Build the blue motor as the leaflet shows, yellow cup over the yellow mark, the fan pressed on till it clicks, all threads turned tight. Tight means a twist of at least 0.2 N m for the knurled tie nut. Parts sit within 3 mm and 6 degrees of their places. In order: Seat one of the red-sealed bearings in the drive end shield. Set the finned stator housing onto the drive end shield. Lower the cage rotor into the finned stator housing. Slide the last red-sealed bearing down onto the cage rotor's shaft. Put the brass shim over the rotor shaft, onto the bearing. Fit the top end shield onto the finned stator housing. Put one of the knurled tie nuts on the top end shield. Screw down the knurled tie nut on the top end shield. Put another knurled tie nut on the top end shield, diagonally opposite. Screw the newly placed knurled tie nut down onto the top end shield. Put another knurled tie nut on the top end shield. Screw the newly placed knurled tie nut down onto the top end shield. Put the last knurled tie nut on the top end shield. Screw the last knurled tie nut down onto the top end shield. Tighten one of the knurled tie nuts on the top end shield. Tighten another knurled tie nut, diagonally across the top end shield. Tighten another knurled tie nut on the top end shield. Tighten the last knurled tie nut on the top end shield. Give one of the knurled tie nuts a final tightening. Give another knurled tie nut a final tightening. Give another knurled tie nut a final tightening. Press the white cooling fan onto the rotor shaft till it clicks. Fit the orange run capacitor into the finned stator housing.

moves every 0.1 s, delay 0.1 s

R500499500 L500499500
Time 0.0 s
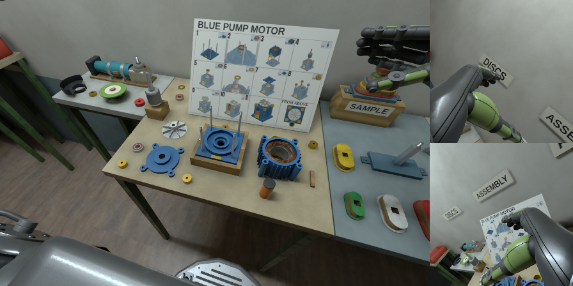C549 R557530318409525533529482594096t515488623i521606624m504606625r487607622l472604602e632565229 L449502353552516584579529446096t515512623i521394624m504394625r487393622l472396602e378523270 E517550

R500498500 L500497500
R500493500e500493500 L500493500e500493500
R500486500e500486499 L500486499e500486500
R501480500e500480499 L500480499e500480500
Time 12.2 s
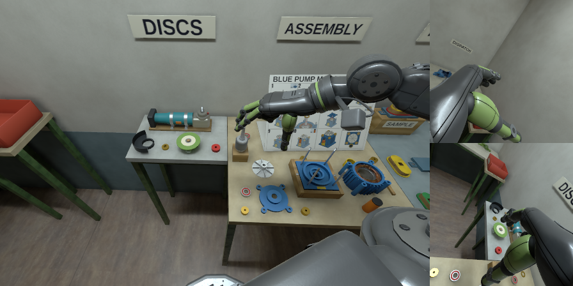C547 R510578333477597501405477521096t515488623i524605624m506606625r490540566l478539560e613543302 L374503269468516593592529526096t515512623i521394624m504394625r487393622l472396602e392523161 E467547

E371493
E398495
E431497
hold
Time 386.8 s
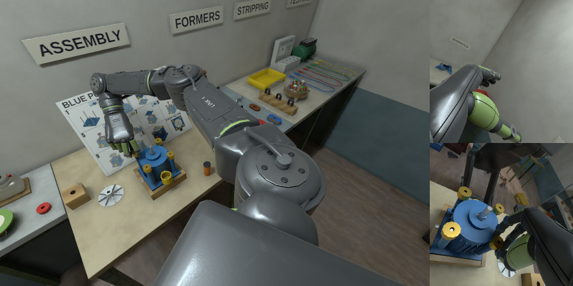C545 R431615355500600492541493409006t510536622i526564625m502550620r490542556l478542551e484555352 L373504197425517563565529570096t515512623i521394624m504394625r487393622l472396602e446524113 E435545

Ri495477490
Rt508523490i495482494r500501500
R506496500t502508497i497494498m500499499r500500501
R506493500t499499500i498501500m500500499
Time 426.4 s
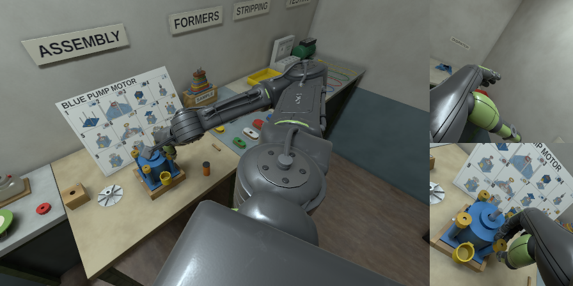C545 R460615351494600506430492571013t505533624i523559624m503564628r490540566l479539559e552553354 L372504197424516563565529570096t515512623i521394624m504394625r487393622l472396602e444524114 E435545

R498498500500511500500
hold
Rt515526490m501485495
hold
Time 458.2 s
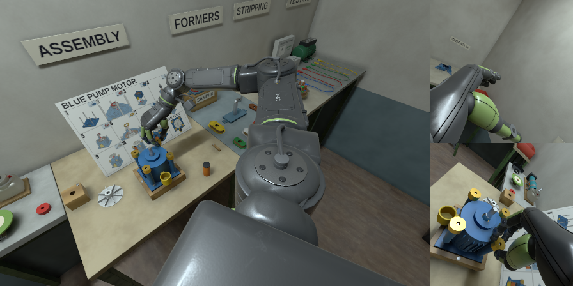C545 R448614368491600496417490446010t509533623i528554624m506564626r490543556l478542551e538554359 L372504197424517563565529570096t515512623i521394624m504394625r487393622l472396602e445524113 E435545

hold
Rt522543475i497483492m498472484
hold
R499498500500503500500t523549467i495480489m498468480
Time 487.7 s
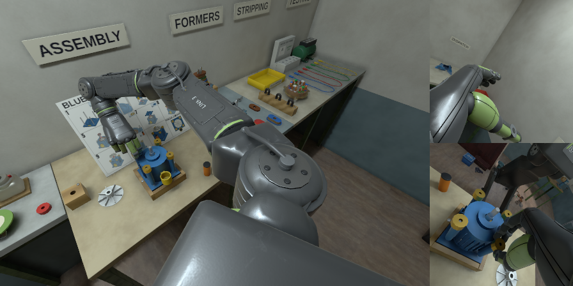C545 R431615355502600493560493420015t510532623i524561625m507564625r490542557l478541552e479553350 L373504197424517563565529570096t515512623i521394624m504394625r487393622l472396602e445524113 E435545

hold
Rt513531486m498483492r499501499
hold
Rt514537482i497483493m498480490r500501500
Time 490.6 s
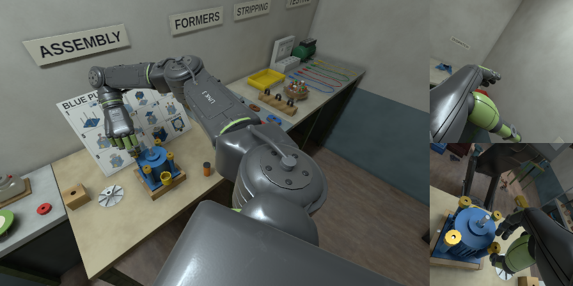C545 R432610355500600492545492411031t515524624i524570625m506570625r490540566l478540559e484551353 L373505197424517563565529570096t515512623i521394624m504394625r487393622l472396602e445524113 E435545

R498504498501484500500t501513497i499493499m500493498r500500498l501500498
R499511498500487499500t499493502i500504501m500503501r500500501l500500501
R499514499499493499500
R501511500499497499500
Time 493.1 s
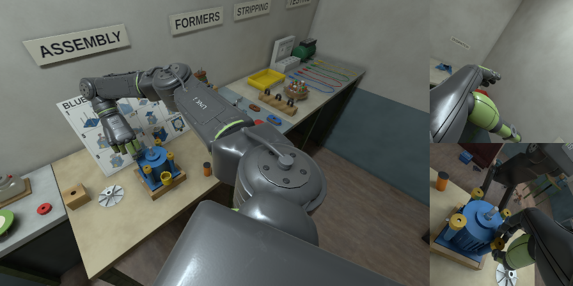C545 R431615354502600493562493422016t514532624i524564625m506562625r490540559l479540553e478554350 L373505197424517563565529570096t515512623i521394624m504394625r487393622l472396602e446524113 E435545

R503499500500523500500m500486493r500501498
R503499499500522500500t506531486l500501499
R502499499500514500500
Rt509532486i497488495m499484493r499501499
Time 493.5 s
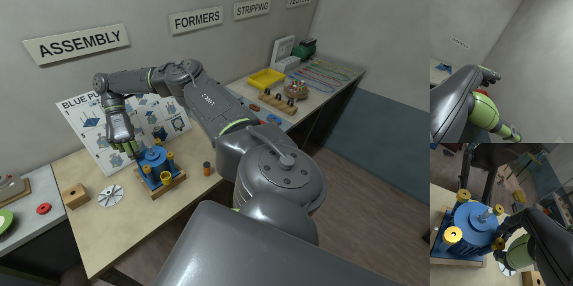C545 R431615355500600492536493407015t510532624i525561625m507564625r490541557l478541551e484553353 L373504197424516563565529570096t515512623i521394624m504394625r487393622l472396602e445524113 E435545

hold
Rt511531486r500502499
R501499499500501500500t512536482i497485494m498481491
R502499499500505500500t513541478i496482493m498478489r500501500
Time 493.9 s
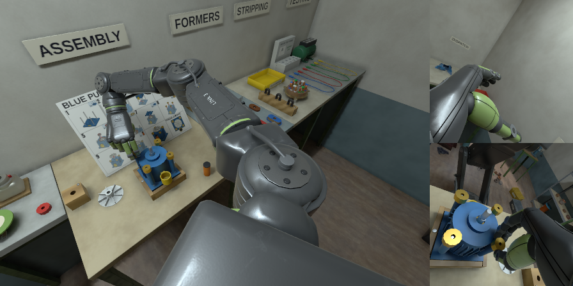C545 R431615355500600492534493406015t511532624i524562624m507564625r490543556l478542551e486553353 L373504197424517563565529570096t515512623i521394624m504394625r487393622l472396602e445524114 E435545

R503499499500509500500t513542476i496481492m498478488
R503499500500512500500t514542476
R504499500500512500500
R505499500500512500500
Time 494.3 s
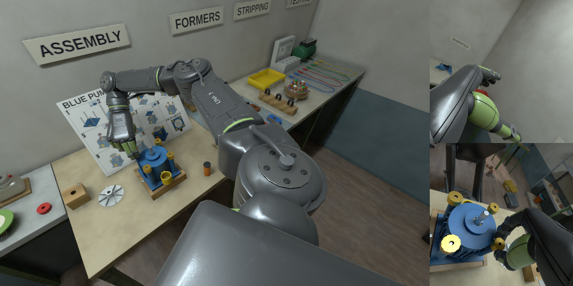C545 R432615355499600492521493402015t510533623i524561624m511564625r490543556l478542551e489553355 L373504197424517563565529570096t515512623i521394624m504394625r487393622l472396602e446524114 E435545

R504499500500511500500t517543476m494477488
R504498500500507500500
Rt520543475m494476487
R503499500
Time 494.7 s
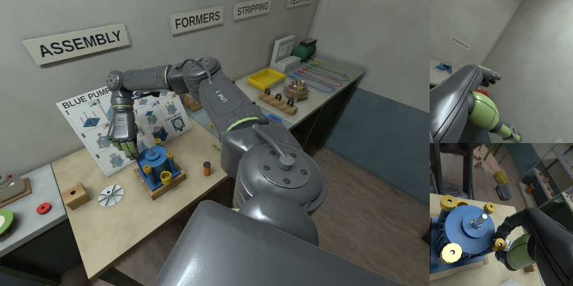C545 R432615355497600492509492401014t507533623i524560624m511564625r490543556l478542551e494553357 L373504197424517563565529570096t515512623i521394624m504394625r487393622l472396602e446524113 E435545

hold
R503498499499502500500t522547470i497480491m497474485e499497500 Le500499500
R503498499499505500500t522549466i497478489m498472484
R503498499500508499500t522550465i496478489
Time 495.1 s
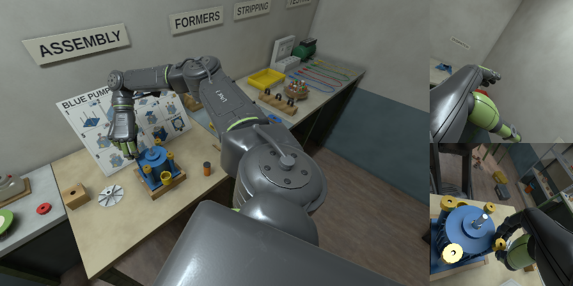C545 R432615355497600491506492401013t508534623i525560624m506564625r490543556l478542551e495552357 L373504197425517563565529570096t515512623i521394624m504394625r487393622l472396602e446524113 E435545

R505498499500510499500i494478489
R505498499500510500500i495476488m500474485
R504498498500510500500
R505498498500509500500t521547467i491476488
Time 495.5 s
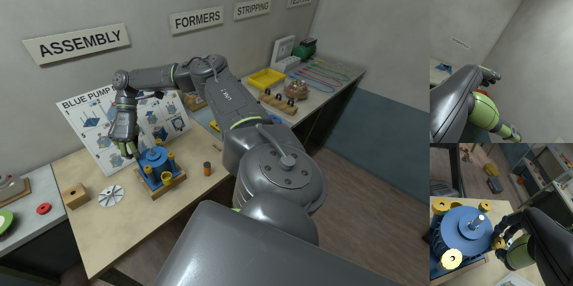C545 R432615355496600492495492400010t509535622i529559624m504562624r490543556l478542551e498552358 L373504197424517563565529570096t515512623i521394624m504394625r487393622l472396602e446524113 E435545

R505498498500506500500
hold
hold
hold
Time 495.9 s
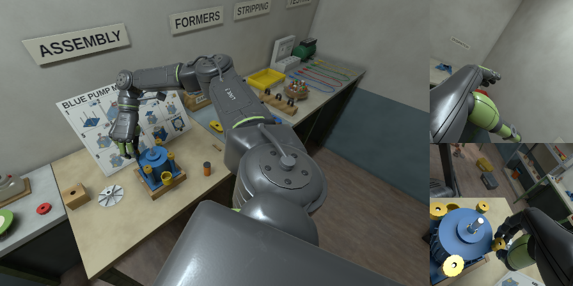C545 R432615354495600492488492401012t507535622i523562625m504561624r490543556l478542551e501552359 L373504197424517563565529570096t515512623i521394624m504394625r487393622l472396602e446524113 E435545

Rt523548466m501477486
Rt526548466i498479491
hold
Ri497478490
hold
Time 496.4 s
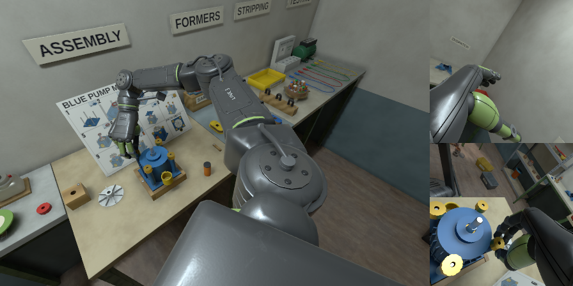C545 R432615355495600492488492401011t510535623i526563625m505559624r490543556l478542551e502552359 L373504197424517563565529570096t515512623i521394624m504394625r487393622l472396602e446524113 E435545

Rm500481488
hold
hold
hold
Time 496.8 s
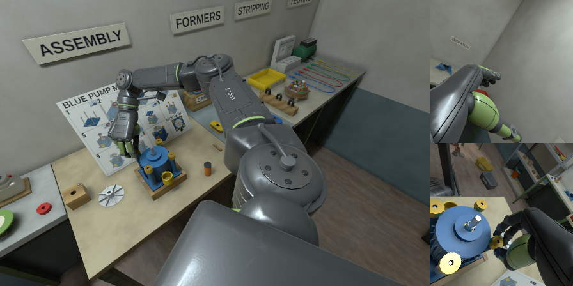C545 R432614354495600492488492401010t513536623i526565625m505558623r490543556l478542551e502552359 L373504197424517563565529570096t515512623i521394624m504394625r487393622l472396602e447524113 E435545

hold
R508498498t512527488i497487496m500490495
R508496498t499500500i500499500m500499500
R507493498t500498500i500502500m500502500
R507490498t501496500i500504500m500504500
R505488499500500500500t503490500i500510500m500509500r500499502l500499501
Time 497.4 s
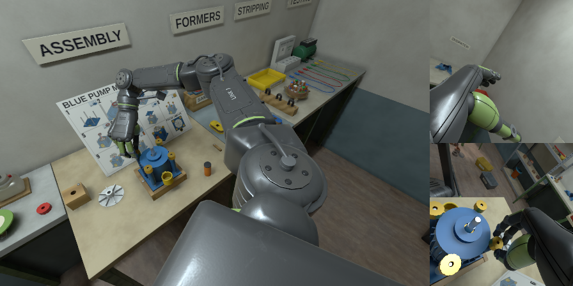C545 R432613354495600492488492401017t510531623i526565625m505561624r490543556l478542551e503551359 L373504197424517563565529570096t515512623i521394624m504394625r487393622l472396602e446524113 E435545

R502489500500500501500t505490500i498506500m501511500r500500504l500500503
R499492500500500501500t503493501i498501500m501508501r500499504l500499504
R498495500i498498500m501503501r500497504
Rt500501501r500497504l501498505
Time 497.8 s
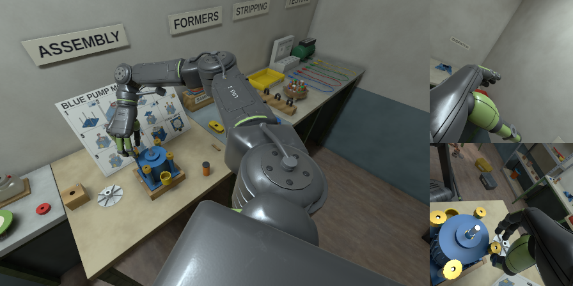C545 R432609354494600492488491401034t515522624i525572625m506571624r490543559l478541554e502550360 L373504197424516563565529570096t515512623i521394624m504394625r487393622l472396602e445524114 E435545

Rr500499504l501498503
Rt500501500r500501504l501499503
Rr500500502
Rr500500502l500500501
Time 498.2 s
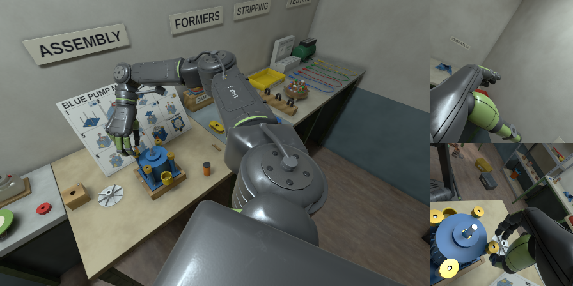C545 R432609354495600492488491401032t515523625i524571625m506571625r490540564l479539558e502550359 L373504197424517563565529570096t515512623i521394624m504394625r487393622l472396602e445524114 E435545

Rl500500501
hold
hold
R501491499
R502483499500502500500t501509498i499495499m500496499r500500499l501500499
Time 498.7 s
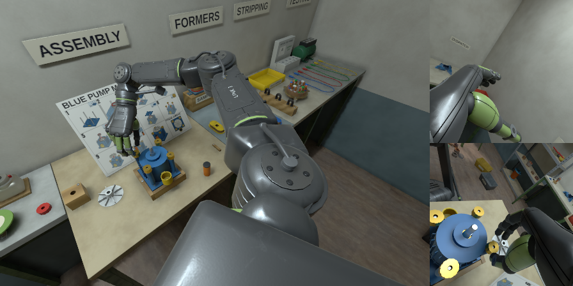C545 R432609354495600492488491401032t515523624i524571625m506571625r490540566l478539560e502550359 L372504197424517563565529570096t515512623i521394624m504394625r487393622l472396602e445524114 E435545

R504477497500509500500t500501500i499499500m500500501r500499500l501500500e516489502
R507477493500518500500t501513497i499494498m500494498r500500498l500500499e529489504
R511484489501529500500t500497501i500501501m500500501r500500501l500500501e545494504
R513492486501539499500e557498501
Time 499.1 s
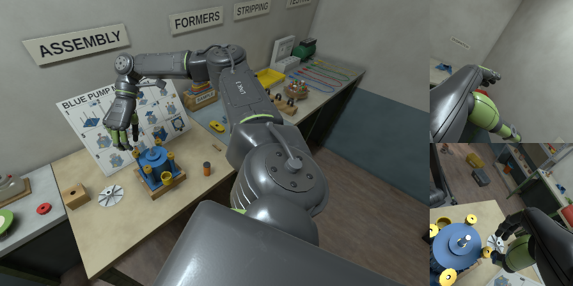C545 R433601353494600493474491404025t515528623i523568625m506569625r490540566l479539559e509547360 L373505197425517563565529570096t515512623i521394624m504394625r487393622l472396602e445524114 E435545

R515498484500543499500r500500501
R514498483499544500500i500501500m500501500
R513499484499541500500
R511499485499537500500
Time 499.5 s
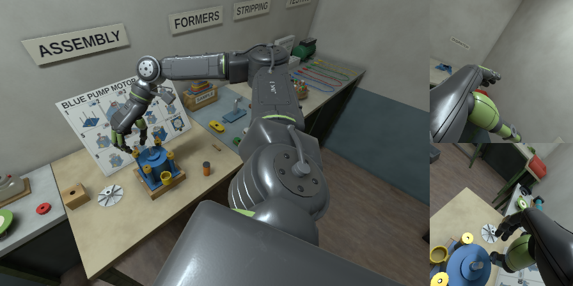C545 R439599347492600497423492437028t515526624i523569626m506568626r490540566l479539560e533548360 L372504197424516563565529570096t515512623i521394624m504394625r487393622l472396602e445523114 E435545

R510501486500535500500
R510503486500535500500
R510507487499533501500
R508516491499526501500
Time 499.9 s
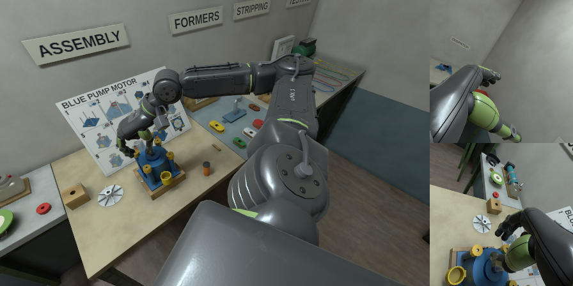C545 R444600341491600501401492491028t515525624i523569625m506569625r490540566l479539560e547552356 L372504197424517563565529570096t515512623i521394624m504394625r487393622l472396602e445523114 E435545

R505525494500518501500
R502527497500509500500
R501524499
R500516501
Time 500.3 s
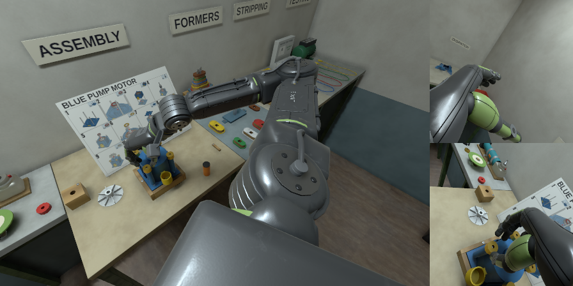C545 R446609338491600502401491513028t515525624i523569625m506569625r490540566l479539560e547553356 L372504197424516563565529570096t515512623i521394624m504394625r487393622l472396602e445523114 E435545

R500509500
hold
hold
Rt500501500i500499500m500499500
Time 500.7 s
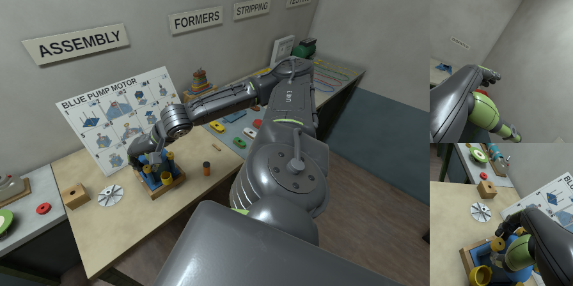C545 R446615339491600501401491513028t515525624i523569625m506569625r490540566l479539560e546553357 L372504197424517563565529570096t515512623i521394624m504394625r487393622l472396602e445523114 E435545

Rt500505500i500495500m500495500
hold
Rt500505500i500495500m500495500
Rt500504500i500494500m500499500
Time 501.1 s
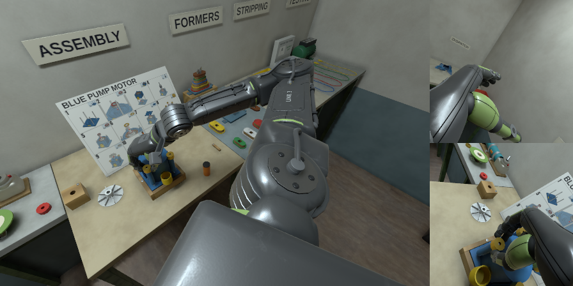C545 R446614339491600502401491513020t515529625i524565626m506565626r490540566l479539560e546553357 L372504197424517563565529570096t515512623i521394624m504394625r487393622l472396602e445523114 E435545

Rt500507498i500496499m500496498r500500499l500500499
Rt501520493i499490496m499490495r500500497l500500497
Rt503531487i498485494m499485493l501500497
Rt503531486i497484494m499485493r500500497
Rt503531486i497483494m500485493r500500497l501501497
Rt502526489i497485495m500486495
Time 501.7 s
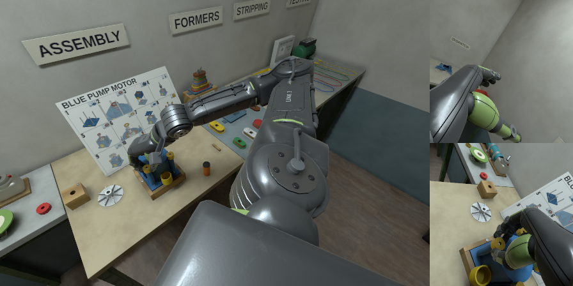C545 R446615339491600501401491513016t516532624i524563625m505563624r490540563l479539557e546553357 L372504197424516563565529570096t515512623i521394624m504394625r487393622l472396602e445523114 E435545

Rt501520492i498488496m500489496r500500497
Rm500489496r500500497l500500498
Rt501521492l500500498
Rr500501497l500500498
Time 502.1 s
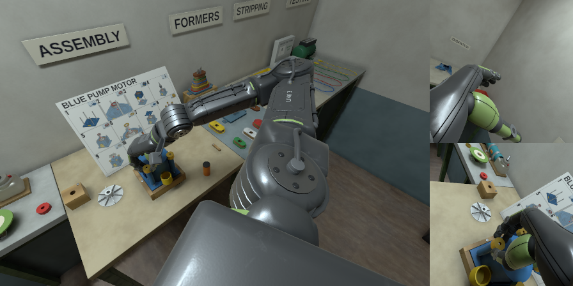C545 R446615339491600502401491513016t516532624i524563625m505563625r490540560l479540554e546553357 L372504197424516563565529570096t515512623i521394624m504394625r487393622l472396602e445523114 E435545

R500499500500506500500
R500500499500516500500l500501498
R499499499500522500500
R499499499500523501500r499501499e481495506
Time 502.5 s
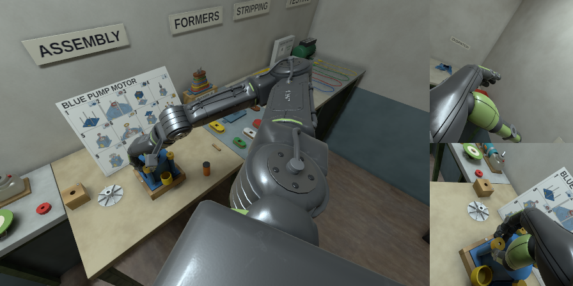C545 R446615338492600502403491524016t515532624i524563625m506563625r490541557l479540552e544553357 L372504197424516563565529570096t515512623i521394624m504394625r487393622l472396602e445523114 E435545

R499499500500517501500t505522492l500501499
R500499501500508500500t507524491i497489496m500487494r500501499
Rt509528489i497488496m499486494r500502499
Rt510531487i497487495m499484493
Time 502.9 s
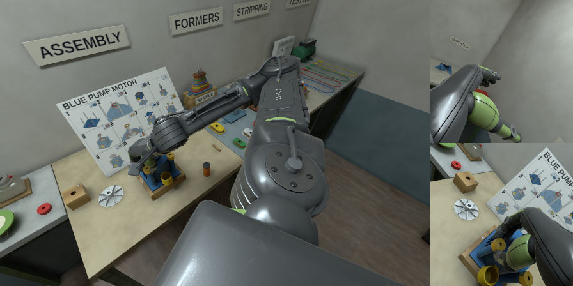C545 R446616338492600504412491546015t511532623i524561625m507563625r490542556l478542551e539552359 L372505197424516563565529570096t515512623i521394624m504394625r487393622l472396602e445524114 E435545

Ri497486495
R500499501500503500500t512540479i497481492m499479489
R500499500500508500500t512542477i496480491m499478488
R499499500500511500500t513544476i496478491m500477488
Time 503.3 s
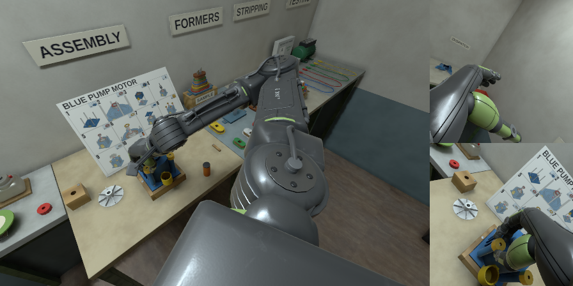C545 R446616338492600504413491549014t511532623i525560625m504562625r490543556l478542550e538552359 L372505197424516563565529570096t515512623i521394624m504394625r487393622l472396602e445524114 E435545

R498499499500512500500i495478490
R498499499500512500500e481494504 Le501500500
R497499499500512500500
R498499500500509500500t518543476i497477490
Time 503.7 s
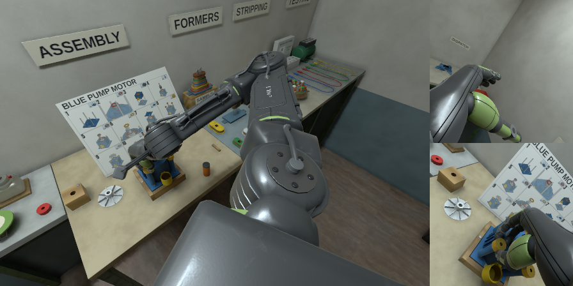C545 R445615338493600505423491563012t507533623i522561625m501560624r490543556l478542550e531551360 L372505197424516563565529570096t515512623i521394624m504394625r487393622l472396602e445524114 E435545

hold
R500499500
hold
R499499500500501499500t520544474m504480489
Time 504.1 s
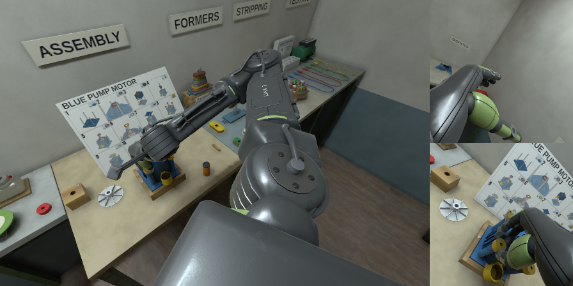C545 R445615338493600505426491567012t507533623i522560625m501560624r490543556l478542550e528550361 L372504197424516563565529570096t515512623i521394624m504394625r487393622l472396602e445523114 E435545

R499499500500503499500t521549468i497473487m504477487
R499499499500505500500t521550466i497472486m503475486
R498499497500506501500t519551465i496470485m500476486
R497499497500507500500
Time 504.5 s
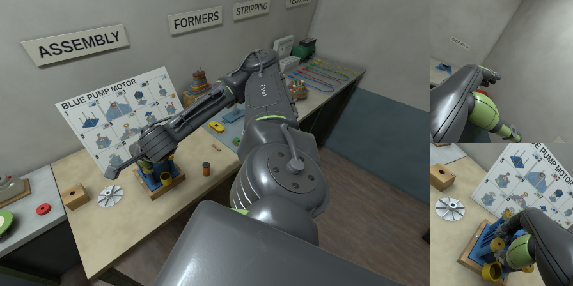C545 R445615338494600506430491571013t510533623i523562626m505560625r490543556l478542550e527550361 L372504197424516563565530570096t515512623i521394624m504394625r487393622l472396602e444524113 E435545

R497499497500505500500i496470484
R497499497499502500500i495470484
hold
hold
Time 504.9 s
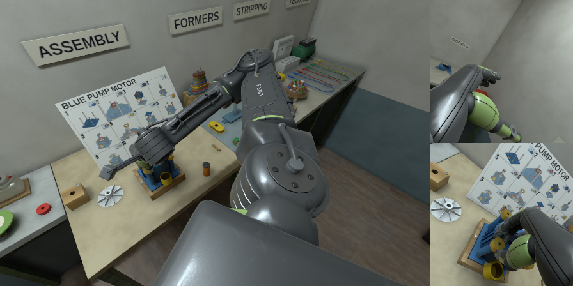C545 R446615338494600506434492575012t509533623i523561625m505560624r490543556l478542550e524550361 L372504197424516563565530570096t515512623i521394624m504394625r487393622l472396602e445524114 E435545

R497497497t516539480i496478490m500483491
R498495497t505513497i499493498m500495498
R499492498500500500500t500499500i501501500m500501500
R500489498t501497500i503502500m501503500
R501487498t501495500i501505500m501505500
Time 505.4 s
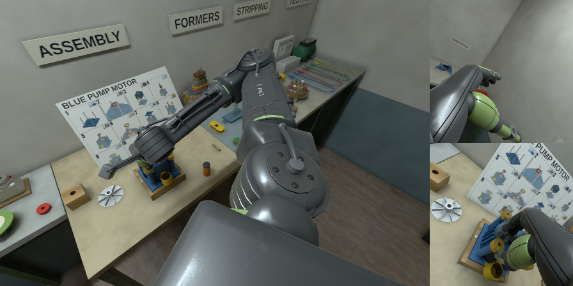C545 R446615338495600506434492575015t508531624i522563626m504561625r490543556l478542550e525549361 L372505197424517563565529570096t515512623i521394624m504394625r487393622l472396602e445523113 E435545

R502489499t505491500i501509500m501511500r500499502l500499501
R503493501t505493501i501506500m501508501r500498506l501498505
R502495501r500498504l500498504
Rt503500500m501500500r500498507l501499506
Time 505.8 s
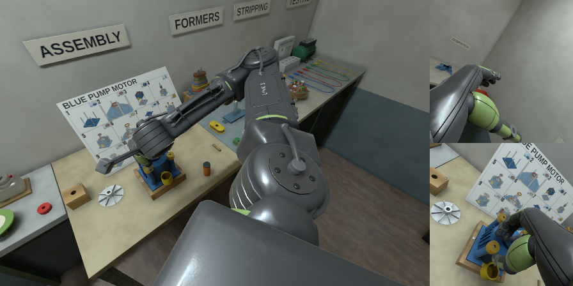C545 R446610338494600506434492575032t512523624i524570626m505570625r490542558l478541552e527549361 L372505197424516563565529570096t515512623i521394624m504394625r487393622l472396602e445524114 E435545

Rm501500500
Rt501501500r500500505l501500504
Rr500500502l500500502
hold
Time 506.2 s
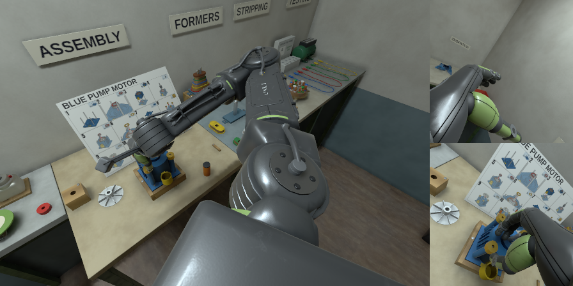C545 R446610338495600506434492575032t515523624i524570626m506570625r490540565l479540558e527548361 L372505197424517563565529570096t515512623i521394624m504394625r487393622l472396602e445524114 E435545

hold
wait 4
R501497500500496500500t501504499i499498499m500498499
R501495501500490499500t501512498i499494499m500494498r500500498l501500499
R501495501500479499500t501505499i500497499m500497499r499500500l501500500
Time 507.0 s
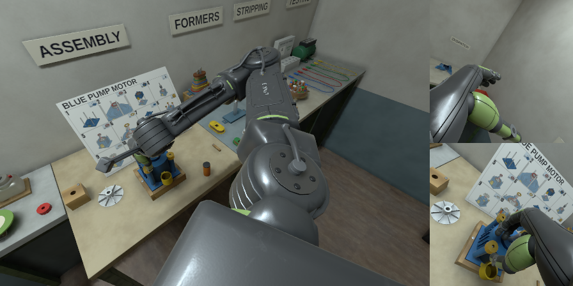C545 R446610338495600506432492573031t515524624i524570625m506570625r490540566l478539559e528549361 L372505197424517563565529570096t515512623i521394624m504394625r487393622l472396602e445524114 E435545

R501497500499470500500t501512497i499494499m500494498r500501498l500500499
R502501500499466501500t499494501i500503501m500503501r500500501l500500501
R501506501500468502500i500503501
R501511501500478502500t499491502
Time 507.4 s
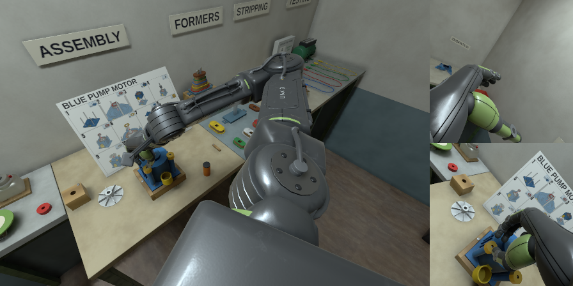C545 R446609339493600503409493541016t516534622i523565624m506565624r490541564l479539558e542551358 L372505197425516563565529570096t515512623i521394624m504394625r487393622l472396602e445524114 E435545

R500514500500488501500r500500501
R500512500500495500500
R500508500
hold
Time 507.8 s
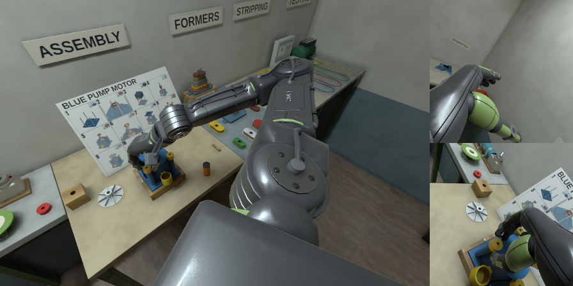C545 R446614339491600502402491520029t515525624i523569625m506569625r490540566l479539559e546553357 L372505197424516563565529570096t515512623i521394624m504394625r487393622l472396602e445524114 E435545

hold
hold
R500499499
hold
R499500499
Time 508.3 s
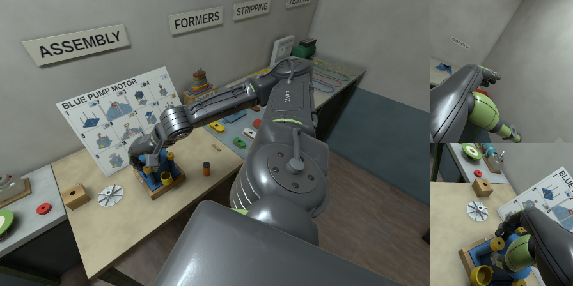C545 R446615339491600502403491520029t515525624i523569625m506569625r490540566l479539559e545553357 L372505197424516563565529570096t515512623i521394624m504394625r487393622l472396602e445524114 E435545

hold
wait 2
Rt500505500i500495500m500496500
R500499499
Ri500495500m500496500
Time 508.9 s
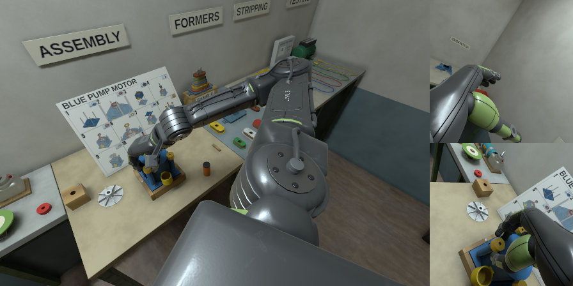C545 R446615339491600502403491520027t515526624i523568625m506569625r490540566l479539559e545553357 L372505197424517563565529570096t515512623i521394624m504394625r487393622l472396602e445523114 E435545

Rt500501500i500495500m500496500
Rt500499500i500499500m500496500
Rm500498500
Rt502513497i499494498m500496498r500500499l500500499
Rt503524492i498488496m499490495r500500497l500500497
Rt503524492i498488496l501500497
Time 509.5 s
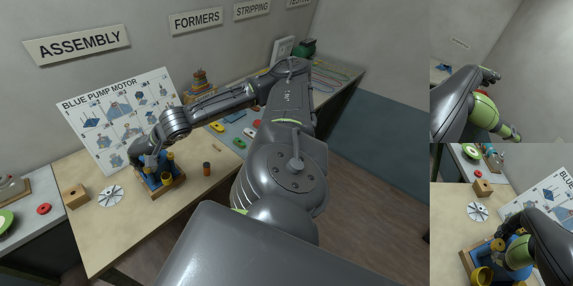C545 R446615338491600502403491520019t515529624i523563625m506563625r490540566l479539559e545553357 L372505197424517563565529570096t515512623i521394624m504394625r487393622l472396602e445524114 E435545

Rt502523492i498487496m500489496r500500497
Rr500500497l501501498
Rt502523492m500489496l500500498
Rt502525491i498486495m499489495r500500497l500500498
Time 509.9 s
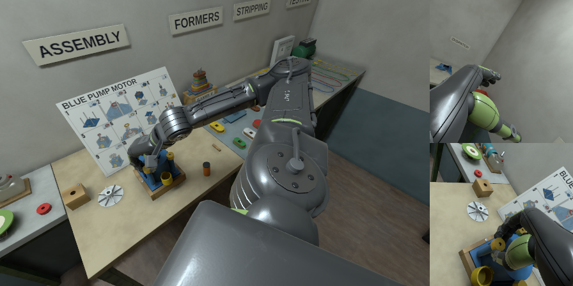C545 R446615338491600502403491520017t515530624i523562625m506562625r490540562l479540556e545553357 L372505197424517563565529570096t515512623i521394624m504394625r487393622l472396602e445524114 E435545

Rt502528489i498484494m499487494r500500497l500500498
Rt503531486i498483493m500486493l500501498
Rr500501497l500501498
R501499500500505500500l500501498
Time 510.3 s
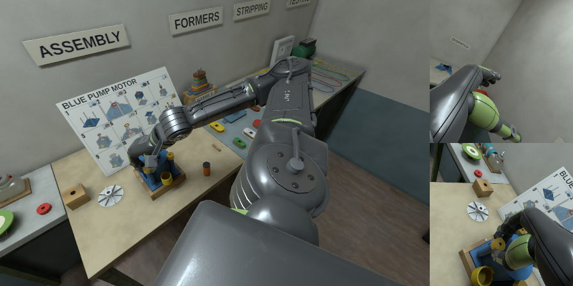C545 R446615338491600502403491520016t515531624i524562625m506562625r490540559l479540553e545553357 L372505197424516563565529570096t515512623i521394624m504394625r487393622l472396602e445524114 E435545

R500499499500514500500t502530487
R499498498500521500500
R499498498500523500500r499501499l500501499
R500498499501518500500
